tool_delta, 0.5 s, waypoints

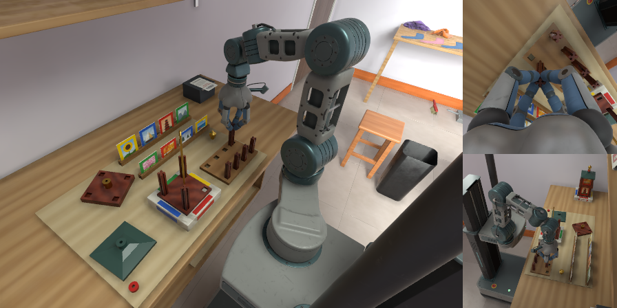R 45 523 710, 0 100 0, -55 0 -83, 9, tips 0 -13 157, 15 0 157, 0 15 157, -14 0 157. Base. Camera 655, 5 68 73, 100 -8 0

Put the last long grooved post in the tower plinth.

R552695470500500500491t500519489i473500482m500471481r527500481 B500500500
